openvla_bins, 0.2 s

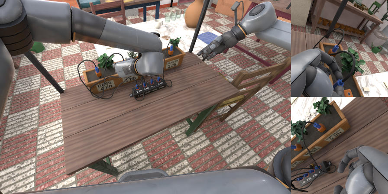R 255 -191 549, -81 59 4, 4 -1 100, 13, tips 17 26 107, 26 67 109, 6 44 75, -13 40 66. L -103 -162 575, -12 -42 90, 92 -38 -5, 2, tips 17 -31 108, 25 -56 109, 6 -45 64, -14 -43 57. Base. Camera 1331, 0 -60 -80

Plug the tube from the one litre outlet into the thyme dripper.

128 128 128 128 128 128 35 128 128 128 128 128 128 128 128 128 128 128 128 127 122 134 131 126 129 0 128 128 128 128 128 128 128 128 128 128 128 128 128 128 128
